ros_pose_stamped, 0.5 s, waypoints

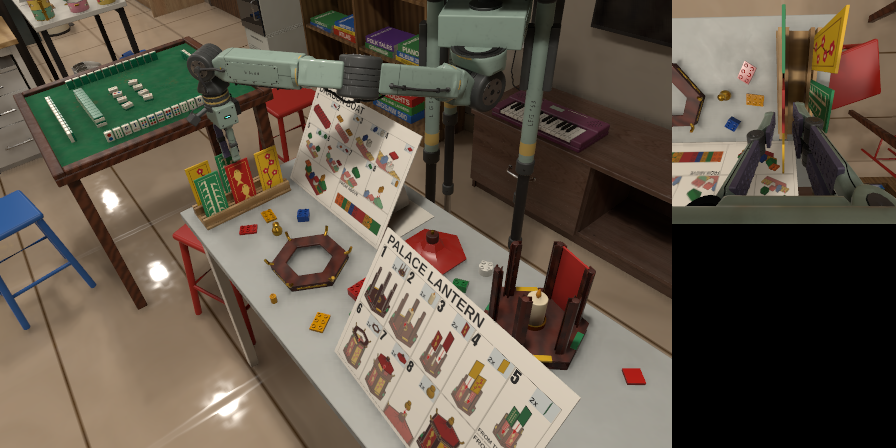R 532 -570 189, 0 0 -100, -57 -82 0, 22. Base. Camera 1467 178 891, -68 -35 -65, -36 92 -11
pose: {position: {x: 0.5315, y: -0.5696, z: 0.1892}, orientation: {x: 0.955, y: -0.298, z: -0.001, w: 0.001}}
gripper: {position: 0.0220}
base: {forward: 0.0000, left: 0.0000, turn_left: 0.000}

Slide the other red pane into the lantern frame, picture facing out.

pose: {position: {x: 0.5318, y: -0.5692, z: 0.1423}, orientation: {x: 0.955, y: -0.297, z: -0.002, w: 0.001}}
gripper: {position: 0.0142}
base: {forward: 0.0000, left: 0.0003, turn_left: 0.000}
